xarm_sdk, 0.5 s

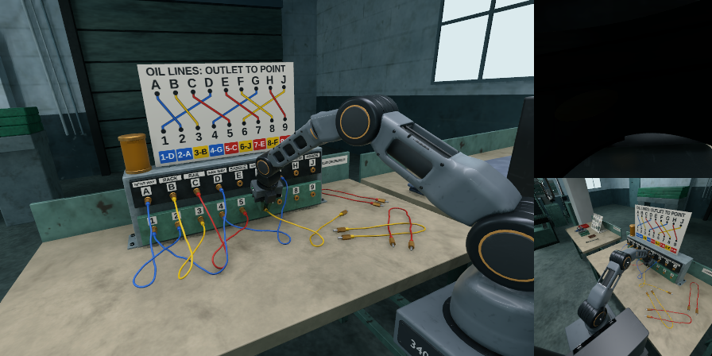R 221 -631 75, -1 -43 -90, -100 2 0, 15. Base. Camera 550 180 452, -37 -88 -30, -91 41 -5
arm.set_servo_cartesian([221.3, -631.3, 75.0, 180.0, -25.8, -90.9])
arm.set_gripper_position(133)
base.move(0.0, 0.0, 0.0)

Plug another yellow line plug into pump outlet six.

arm.set_servo_cartesian([221.5, -632.9, 74.2, 180.2, -25.1, -91.0])
arm.set_gripper_position(278)
